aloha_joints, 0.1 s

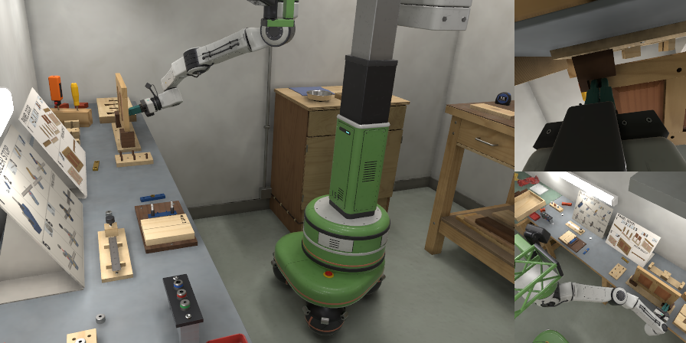R joints 36 69 108 43 -9 -78 65, 854 -489 72, 96 1 -26, 0 100 1, 7. Torso joints 504. Base. Camera 1001 1582 622, -33 -86 -38, -94 35 4
[0.637, 1.205, 1.888, 0.752, -0.156, -1.355, 1.133, 0.07, 0.504, 0.000, 0.000, 0.000]

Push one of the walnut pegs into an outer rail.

[0.637, 1.204, 1.888, 0.747, -0.155, -1.350, 1.134, 0.23, 0.504, 0.000, 0.000, 0.000]
